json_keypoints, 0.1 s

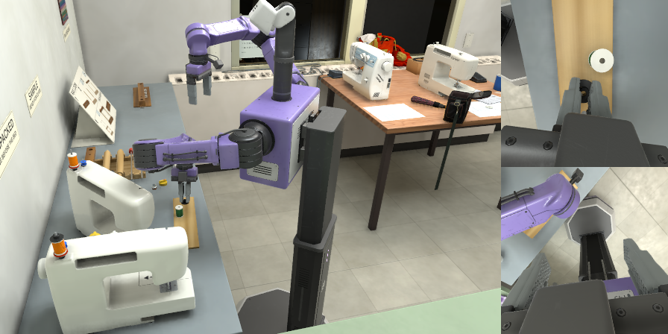R 359 1 445, 0 0 -100, 0 -100 0, 94. L 386 110 60, -12 30 -95, 93 36 0, 14. Base. Camera -374 1258 973, 34 -80 -49, -92 -40 2
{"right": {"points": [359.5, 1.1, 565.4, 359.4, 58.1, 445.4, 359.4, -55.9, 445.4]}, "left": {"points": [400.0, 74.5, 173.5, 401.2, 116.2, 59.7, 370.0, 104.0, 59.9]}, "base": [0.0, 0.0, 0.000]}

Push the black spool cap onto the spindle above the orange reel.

{"right": {"points": [359.1, 1.2, 565.5, 359.1, 58.2, 445.5, 359.1, -55.8, 445.5]}, "left": {"points": [409.9, 85.0, 235.2, 413.4, 125.7, 121.5, 386.5, 119.6, 121.8]}, "base": [-0.2, 0.0, 0.000]}
